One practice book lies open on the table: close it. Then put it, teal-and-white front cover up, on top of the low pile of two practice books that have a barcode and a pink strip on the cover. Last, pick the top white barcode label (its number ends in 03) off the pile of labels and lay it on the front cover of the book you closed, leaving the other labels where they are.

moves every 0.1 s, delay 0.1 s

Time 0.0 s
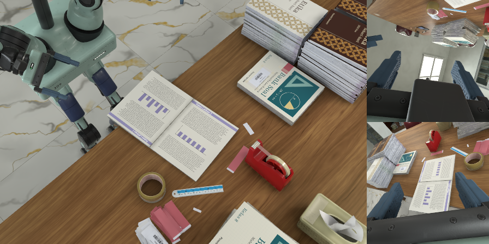C561 R420749421590540486471535411094e303710466 L487742494489544411599505490094e422693552

hold
L500504500499501498500
L499510500498502496500
L498519500496503492500
L497528500493505487500
L496535500491506484500
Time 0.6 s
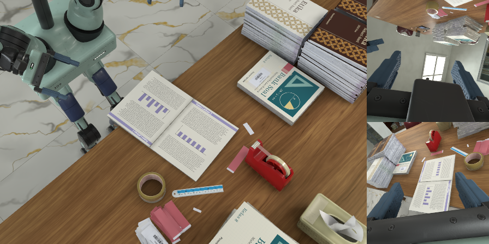C561 R420749421590540486471535411094e303710466 L486748494489541409599495486094e424693553

L496538500491507482500
L496537500491507482500
L497535500491507482500
L496533500491507482500
L496532500492507482500
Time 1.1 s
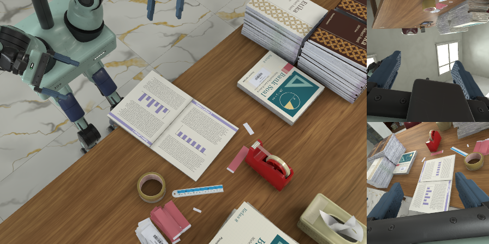C561 R420749421590540486471535411094e303710466 L484765494489529405591465479094e437695552

L496531500491507482500
L496531500491507482500
L496532500491507482500
L496533500491507482500
L496533500491507482500
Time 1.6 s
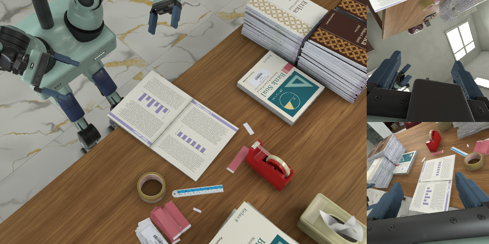C561 R420749421590540486471535411094e303710466 L482780494485519403575438477094e456702548

L496534500491507482500
L496534501491507482500
L495535501491507482500
L494535501491507482500
L494535500491507482491
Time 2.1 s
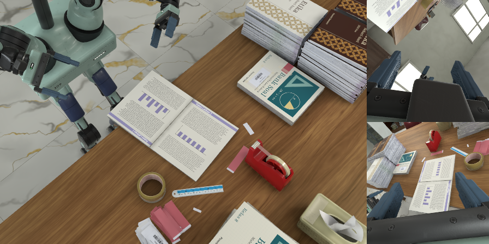C561 R420749421590540486471535411094e303710466 L480796494478509403551416481094e476717543

L495535500492507482500
L495535501492507482489
L495536501491507482500
L494537500491508482489
L494540498491507482500
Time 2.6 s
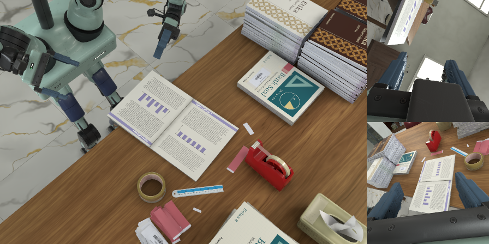C561 R420749421590540486471535411094e303710466 L478812494469503405523403490063e489736542

L494545496492507483493
L494543494493506485500
L495535494494505488500
L496522496
L498511498499501496500
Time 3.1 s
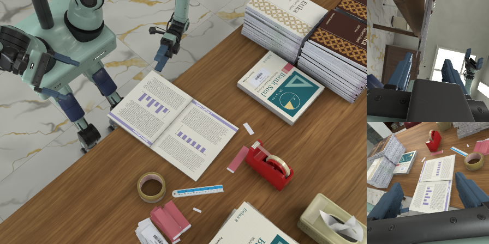C561 R420749421590540486471535411094e303710466 L475829492461499408501400500056e495755541

hold
hold
L500500499
L498500496
L496500491
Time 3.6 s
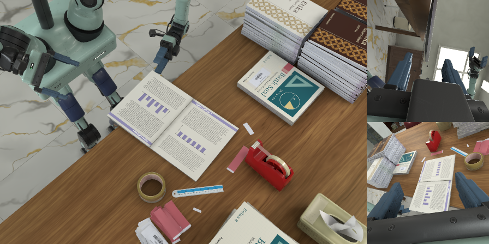C561 R420749421590540486471535411094e303710466 L475830492461500408500400500056e495755541

L493500484
L491500478500500500497
L489499474
L489500474500500500497
L491500479
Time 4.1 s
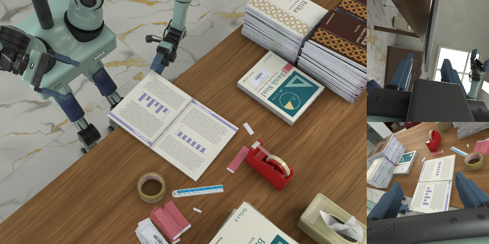C561 R420749421590540486471535411094e303710466 L471830482461500408500400500050e495755536

L494500485
L496500492
hold
L500500499
L500500500500500500494
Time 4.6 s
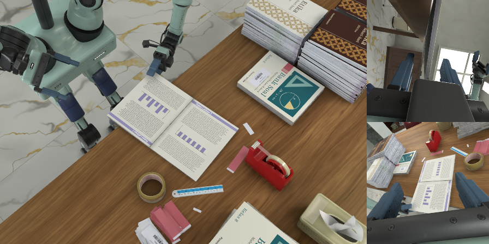C561 R420749421590540486471535411094e303710466 L469830478461500408500400500050e495755534

hold
L500500500500500500460
L500500500500500500460
L500500500500500500486
L500499500499500500500
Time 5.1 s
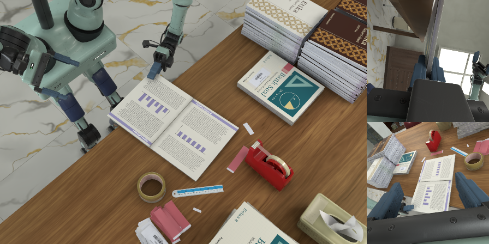C561 R420749421590540486471535411094e303710466 L469830478461501408501400499011e495755534

hold
hold
L500498500499500499500
L499493501501500501500
L498487502503500504500
L497478504507500509500
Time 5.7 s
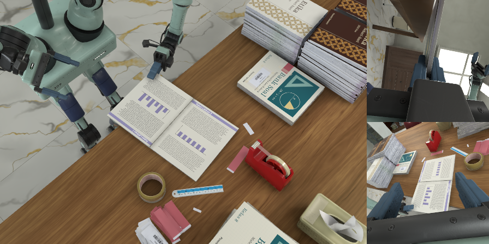C561 R420749421590540486471535411094e303710466 L469829478461501408503400497011e495752534

L495470506509500513500
L495465506511500515500
L494465506511500516500
L495466506511500516500
L496467506511500517500
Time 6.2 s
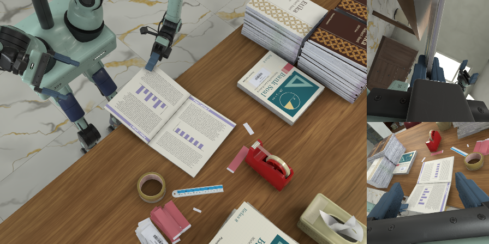C561 R420749421590540486471535411094e303710466 L467815480461510409525405479011e487733535

L497468505511501517500
L498469504511501517500
L499470503511500516500
L500471503511500516500
L501474502511500516500
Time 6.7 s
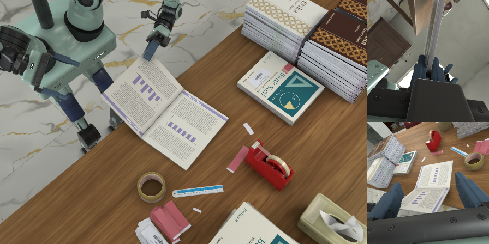C561 R420749421590540486471535411094e303710466 L466801483457517411549422461011e475716538

L502476502511500517500
L504477501511500517500
L505479500512500517500
L507481498512500517500
L508483497512499517500
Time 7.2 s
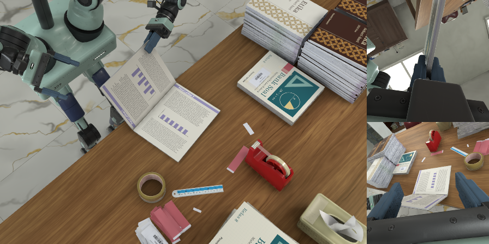C561 R420749421590540486471535411094e303710466 L467791483452523416568448447011e466708540

L509486497512499517500
L510488496512500517500
L512491495512500517500
L513493493512500517500
L514495492513500517500
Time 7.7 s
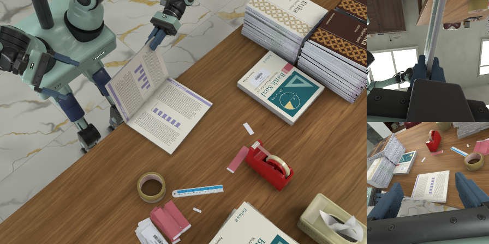C561 R420749421590540486471535411094e303710466 L472785481445526420578481440011e465707539

L515497491513500517500
L517500490513500517500
L519503488513500517500
L521506485513500517500
L523509483514499516500
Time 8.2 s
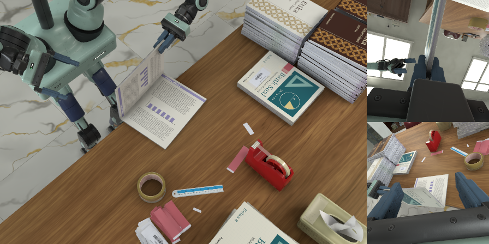C561 R420749421590540486471535411094e303710466 L480785476438525426579515440011e472713533

L525513481514498515500
L526516480515496514507
L527520480516492512500e513519479
L527523480516489509516
L525525481516488507500
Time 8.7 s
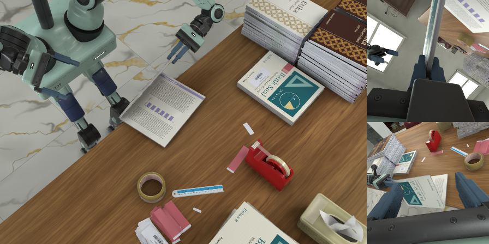C561 R420749421590540486471535411094e303710466 L492791468437527428575546452025e479722524

L524526483517488507512
L522528485517488508500
L521531487517488508507
L519534488516488507500
L518535489516488507503
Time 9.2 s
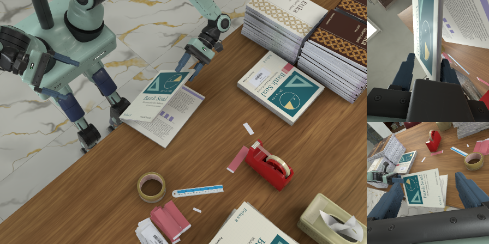C561 R420749421590540486471535411094e303710466 L502804460445539426573565480047e483729517

L516537491517488508500
L514536494516488508500
L514531502513490506500
L515522510510493504500
L517507521
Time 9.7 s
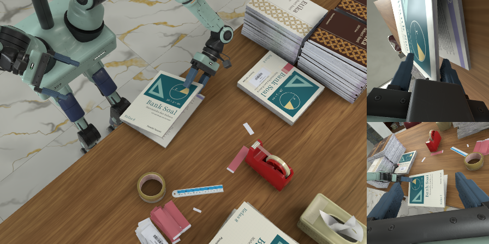C561 R420749421590540486471535411094e303710466 L509820458452551428566575509050e486737512

L516492528502499500500
L511479531498502496500
L504473530496504493500
L497472524493508489500
L492475519492510487504
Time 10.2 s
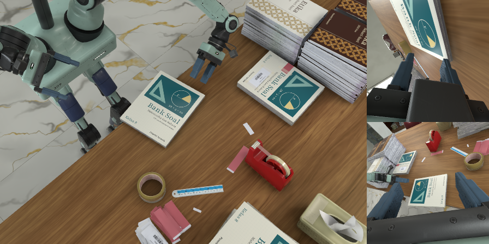C561 R420749421590540486471535411094e303710466 L514814470454553429569571509050e485732519

L491480514492509489500
L493486510494507492500
L496493506
L499497502499502498500
hold
